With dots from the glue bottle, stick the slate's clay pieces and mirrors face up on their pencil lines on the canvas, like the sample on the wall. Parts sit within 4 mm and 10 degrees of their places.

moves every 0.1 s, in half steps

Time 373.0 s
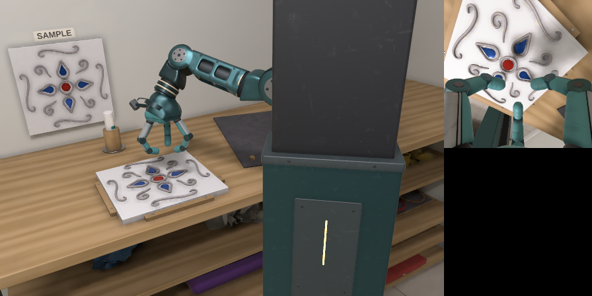C523 R460604500500600499583501556047t500468637i528516637m473516636e533557482

hold
R500500500
hold
hold
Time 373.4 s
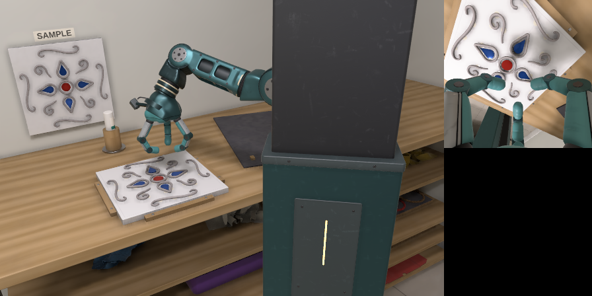C523 R460604500500600500583500556047t500468637i528516637m473516636e533557481

hold
hold
hold
hold
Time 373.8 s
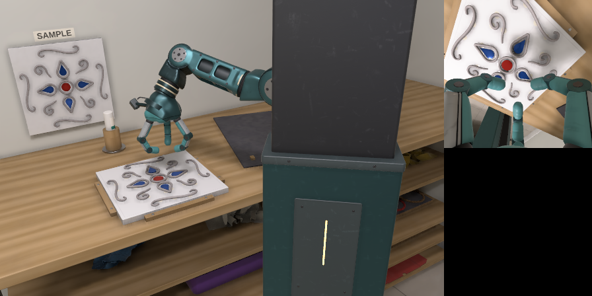C523 R460604500500600500583500556047t500468637i528516637m473516636e533557481

done
